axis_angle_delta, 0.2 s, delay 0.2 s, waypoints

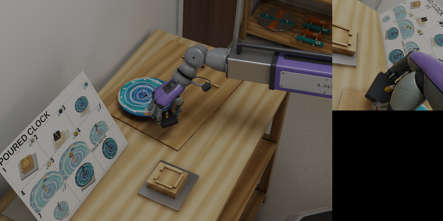R 709 53 116, 1 -1 -100, 71 70 0, 51, tips 16 14 122, 21 79 123, 4 79 123, -13 79 119, -28 74 108. Base. Camera 390 1247 1369, 18 -69 -70, -96 -27 1

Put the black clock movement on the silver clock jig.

position: -3.8 12.1 -0.1; rotation: 0.02 0.02 1.00 24.4; gripper: 3.6; thumb: 0.0 2.2 -0.5; index: -0.1 -1.4 -0.2; middle: 0.0 -0.9 -0.2; ring: 0.0 -0.3 0.0; little: 0.0 0.0 0.0
base: 0.0 0.0 0.0
